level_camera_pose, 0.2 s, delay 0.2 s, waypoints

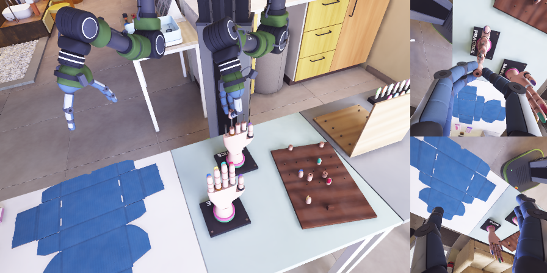R -378 439 577, 0 100 1, 57 0 82, 126, tips 0 -75 146, 12 74 147, -12 74 147. L 34 517 620, -4 99 10, 40 11 -91, 5, tips 0 13 145, 12 -10 146, -12 -10 146. Base. Camera 792, -7 71 70, 100 10 0
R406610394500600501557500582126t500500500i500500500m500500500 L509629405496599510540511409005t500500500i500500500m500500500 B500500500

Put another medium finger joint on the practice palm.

L509631405496599510540511409000t500492497i500507497m500507498
